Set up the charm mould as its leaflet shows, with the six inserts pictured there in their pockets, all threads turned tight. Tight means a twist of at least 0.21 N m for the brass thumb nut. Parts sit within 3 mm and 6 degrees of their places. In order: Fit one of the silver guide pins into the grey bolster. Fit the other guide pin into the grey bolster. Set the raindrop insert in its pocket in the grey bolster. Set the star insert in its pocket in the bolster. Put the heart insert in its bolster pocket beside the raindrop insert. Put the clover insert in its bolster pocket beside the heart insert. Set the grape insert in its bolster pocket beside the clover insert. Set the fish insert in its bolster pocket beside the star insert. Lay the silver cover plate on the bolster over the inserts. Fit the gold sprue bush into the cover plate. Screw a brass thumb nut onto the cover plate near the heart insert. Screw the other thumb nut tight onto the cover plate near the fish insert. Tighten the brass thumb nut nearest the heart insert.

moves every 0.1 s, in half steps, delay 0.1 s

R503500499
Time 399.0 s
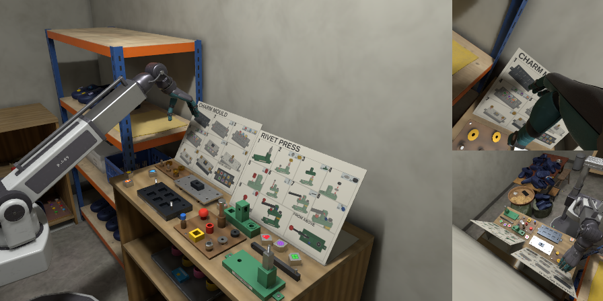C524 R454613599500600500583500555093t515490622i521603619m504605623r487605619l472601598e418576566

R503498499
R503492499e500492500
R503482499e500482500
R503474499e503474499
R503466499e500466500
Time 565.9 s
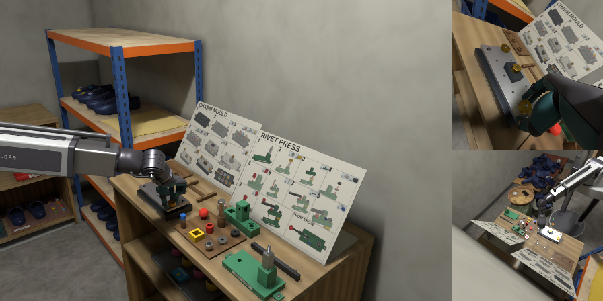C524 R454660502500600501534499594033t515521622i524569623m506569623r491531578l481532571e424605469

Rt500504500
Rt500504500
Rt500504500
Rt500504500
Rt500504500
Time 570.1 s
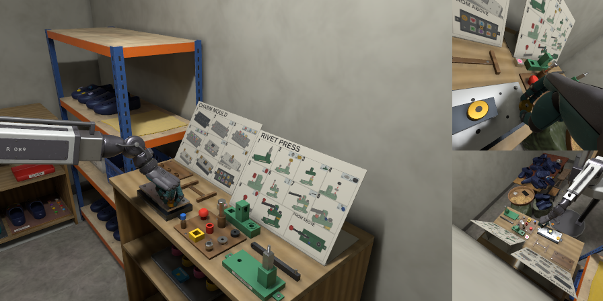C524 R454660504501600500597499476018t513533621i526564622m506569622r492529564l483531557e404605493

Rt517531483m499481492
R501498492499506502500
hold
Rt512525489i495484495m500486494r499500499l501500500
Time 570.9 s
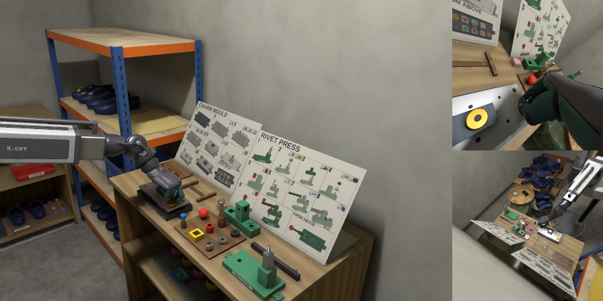C524 R455659504501600500597499474002t529548614i526563622m506569623r493529564l483531557e405604495

R495502490499486502500m500502500r499500500
R496500492499488502500t486484504i500503500m500503500
R495482496497488501500t483476504i500508500m500507500r500500503l500500503
R494464504497482501500t484473502i499511500m500508500r499501506l500500505
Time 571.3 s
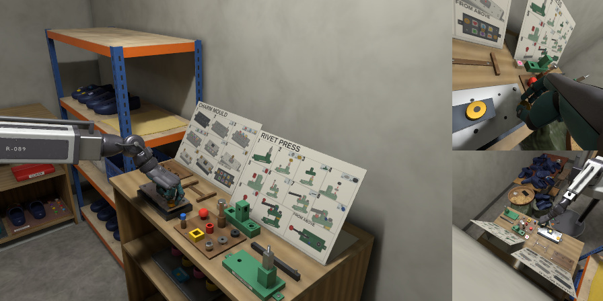C524 R454657503501600500599499484028t516528621i527569623m506574623r493529565l483531558e403602492

R491460520499464502500t495487501i498508500l500501509
R484470535499448502500t502499500i498503500m500502500
R479480542500440500500i498499500m501499500r500501503l500501504
R478488545502438501500t503504500m501498500r500501503l500501502
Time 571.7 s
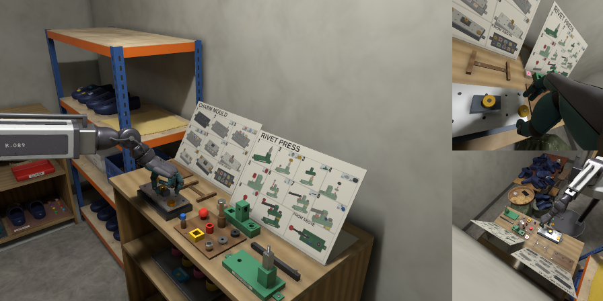C524 R451650508500600499599500513046t513517622i525576623m506579623r492530572l482531565e402597490

R478494545502438501500m500497500r500501503l500501502
R480496546502440501500r499501503l500501502
R480500546501440503500l500501502
R477502547501438503500r500500502l500501502
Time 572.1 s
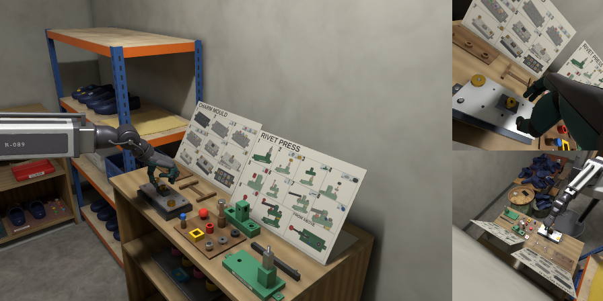C524 R446649519501600499583500556042t514519622i524575623m506576623r491531576l482532567e402595489

R477500547501438503500
R479500548501438503500r500500501
R479502548502438501500r500500501l501500502
R477504547503438503500
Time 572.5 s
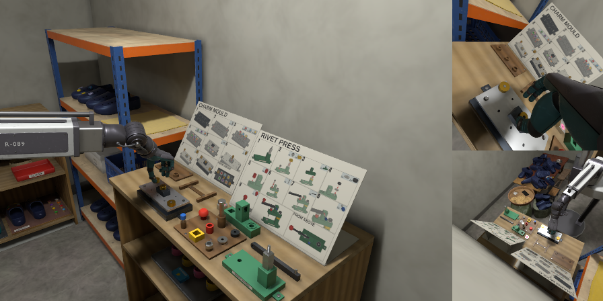C524 R441649529501600499548501588041t514519622i524575623m506576623r491531577l482533569e407595491

R477506547501438503500l500500501
R480512546501438503500l500500501
R481524544501440503500
R483536538501446503500
